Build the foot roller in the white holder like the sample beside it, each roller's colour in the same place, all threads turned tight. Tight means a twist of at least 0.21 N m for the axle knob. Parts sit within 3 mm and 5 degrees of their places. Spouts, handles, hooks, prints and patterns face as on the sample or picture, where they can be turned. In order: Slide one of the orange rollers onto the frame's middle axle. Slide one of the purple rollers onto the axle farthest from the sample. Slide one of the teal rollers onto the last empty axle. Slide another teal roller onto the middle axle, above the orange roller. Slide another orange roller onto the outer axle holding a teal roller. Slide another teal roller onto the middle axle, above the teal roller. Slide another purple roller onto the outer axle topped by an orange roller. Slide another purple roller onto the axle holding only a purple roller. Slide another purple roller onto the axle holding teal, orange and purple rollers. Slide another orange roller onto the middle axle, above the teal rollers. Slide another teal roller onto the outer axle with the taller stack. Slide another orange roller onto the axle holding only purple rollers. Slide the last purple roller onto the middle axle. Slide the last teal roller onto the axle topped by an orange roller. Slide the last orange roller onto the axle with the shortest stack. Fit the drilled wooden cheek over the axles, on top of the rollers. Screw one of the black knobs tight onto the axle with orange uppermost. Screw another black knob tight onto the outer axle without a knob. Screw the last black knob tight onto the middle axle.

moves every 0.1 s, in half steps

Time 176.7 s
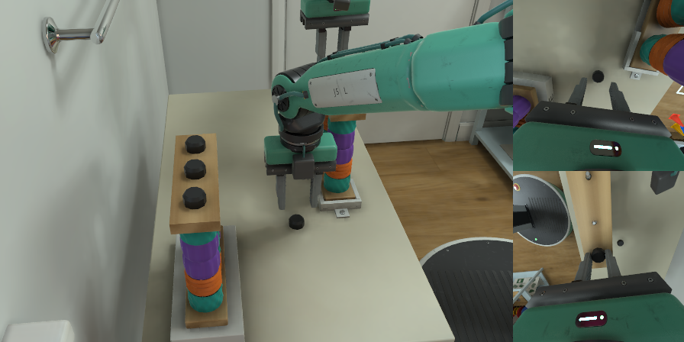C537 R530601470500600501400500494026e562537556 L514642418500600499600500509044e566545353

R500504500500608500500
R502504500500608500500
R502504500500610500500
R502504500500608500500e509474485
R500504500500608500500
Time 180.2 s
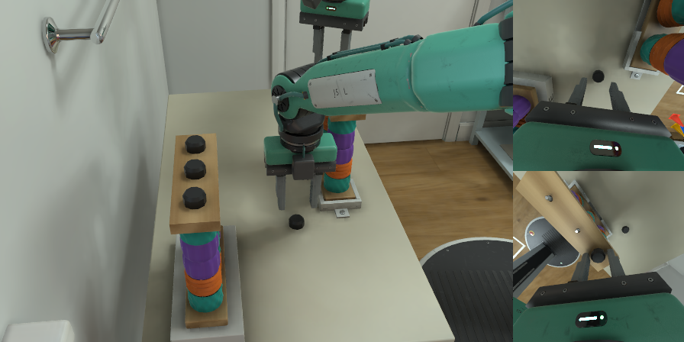C537 R530601470500600501404500528035e563534555 L514642418500600499600500510044e566545353

R500500502500390500500e491526504
R502498501500390500500
R502498501500390500500
R502498501500390500500
R500500502500392500500e492524502
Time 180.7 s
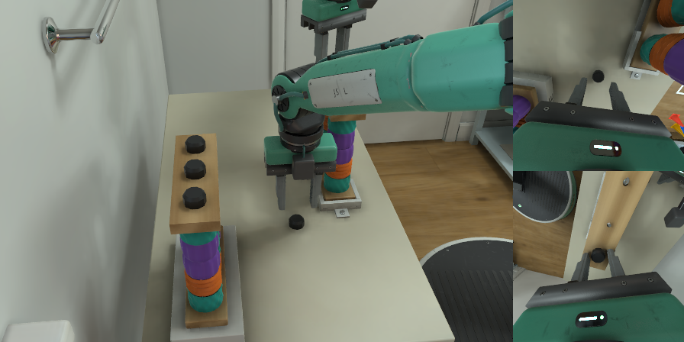C537 R530601470500600501423500436035e561541556 L514642418500600499600500510044e566545353

R500500502500390500500
R502498501500390500500
R502498501500390500500
R502498501500390500500e496518501
R502500501500390500500
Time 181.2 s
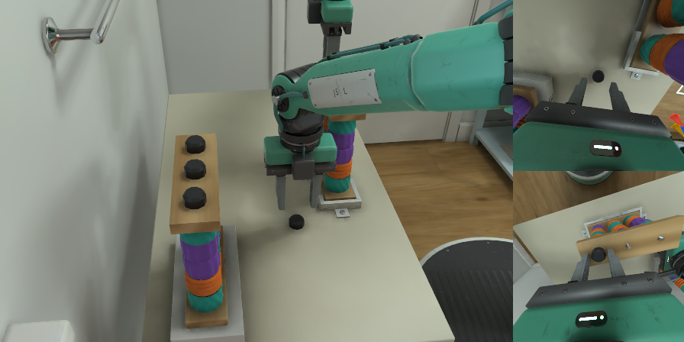C537 R530601470500600501511501401035e560546557 L514642418500600499600500510044e566545353

R502498501500390500500
R502498501500396500500
R502498501500422500500
R502500501500460500465
R502500500500524500500e501490498
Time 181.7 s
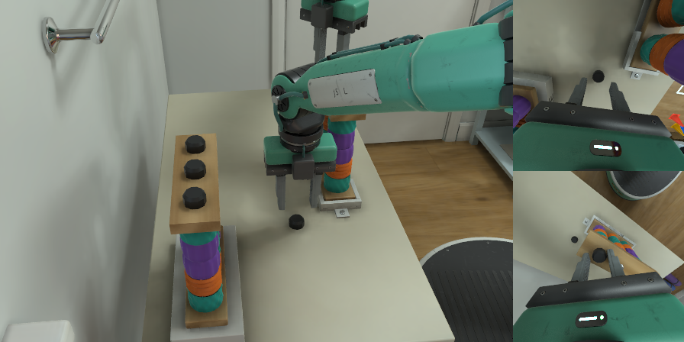C537 R530601470500600500576500435027e559550557 L514642418500600499600500510044e566545353

R500498502500582500500
R500498502500612500500
R500498502500618500500
R502498501500618500500
R502498501500616500500
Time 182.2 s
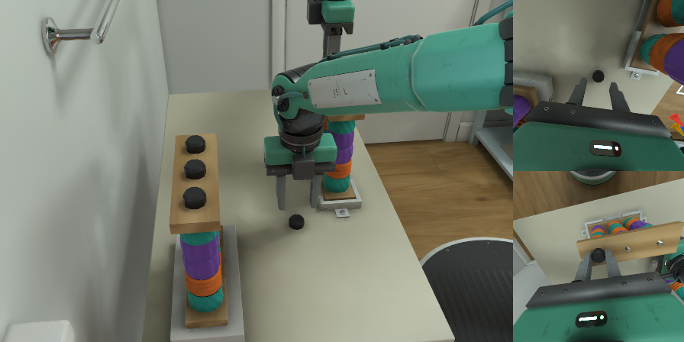C537 R530601470500600501496501400025e560546557 L514642418500600499600500510044e566545353

R502498501500616500500e505478495
R502498501500616500500
R500498502500616500500
R500498502500618500500e505478495
R500498502500618500500
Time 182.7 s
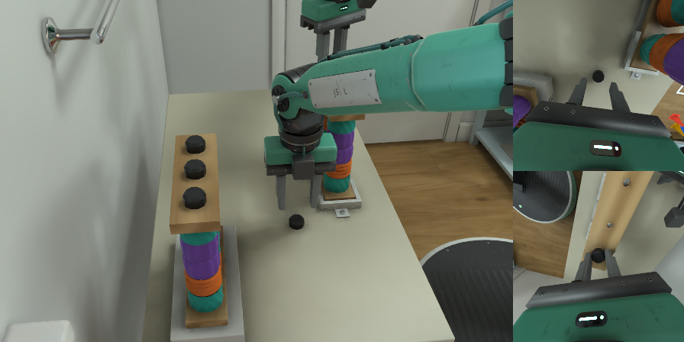C537 R530601470500600501417501444025e561540556 L514642418500600499600500509044e566545353

R502498501500616502500
R502498501500616502500e508474492
R502498501500618500500
R502498501500618500500
R502498501500616500500e509470487
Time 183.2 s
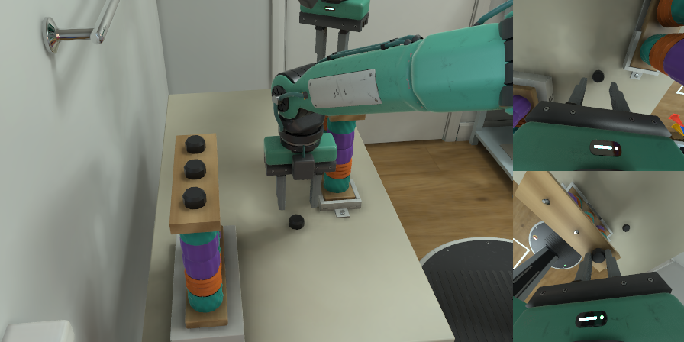C537 R530601470500600501415500552025e564533555 L514642418500600499600500510044e566545353

R502498501500616500500
R502498501500618500500
R502498500500618500500
R502498500500616500500
R502498500500616500500e513464478
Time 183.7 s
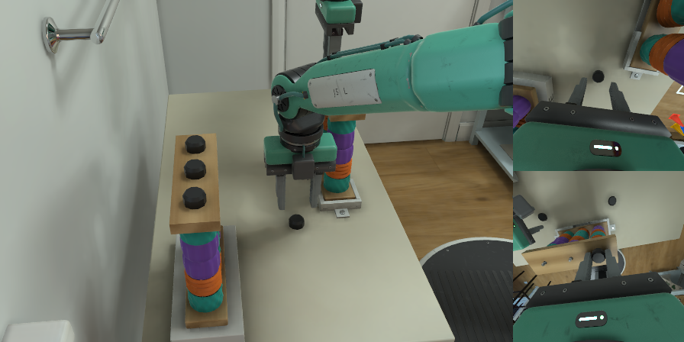C537 R530601470500600501503499600025e567525552 L514642418500600499600500510044e566545353

R502498500500616500500
R502498500500618500500
R502498500500616500500
R502498500502616500500
R504498499502616500500
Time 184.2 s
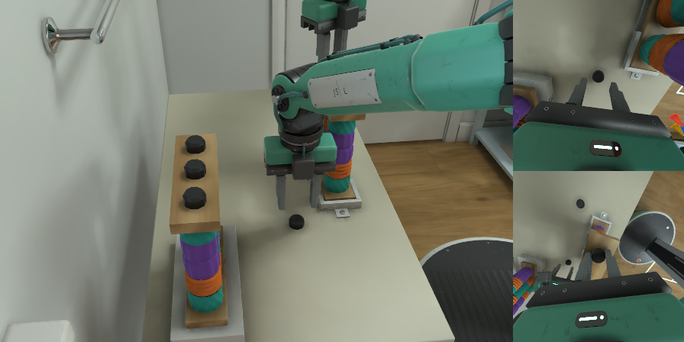C537 R530601470500600501588500548025e571515546 L514642418500600499600500510044e566545353

R504500499500616502500
R504500501500608500500e522462464
R502500501500570500500
R502498501502528500500
hold
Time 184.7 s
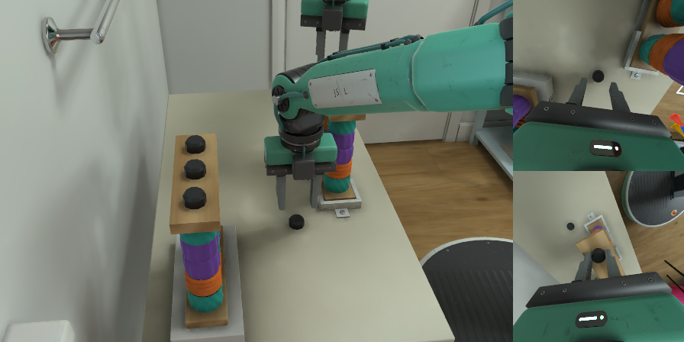C537 R530601470500600501597500477025e576507540 L514642418500600499600500510044e566545353

hold
R502500501500454500510
R502500501500408500509
R502498501500386500500
R500498502498386500500
